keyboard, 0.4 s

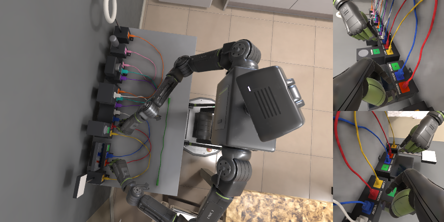R -239 1034 72, -77 60 21, -27 0 -96, 7, tips 15 31 124, 15 63 125, 7 42 70, -10 40 62, -21 39 56. L -273 1035 -139, -77 63 2, -2 1 -100, 6, tips 16 -31 124, 15 -62 125, 7 -42 69, -10 -40 61, -22 -40 56. Base. Camera 1131, 0 99 14, 100 -1 0

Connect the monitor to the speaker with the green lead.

R> d26 r8 w14 k1 e8 l1 x1 middle 0 2 3 ring 0 0 2 little 0 0 2 L> d21 r8 s8 q7 l3 index 0 -1 0 middle -1 0 1 ring 0 0 1 little 1 1 3
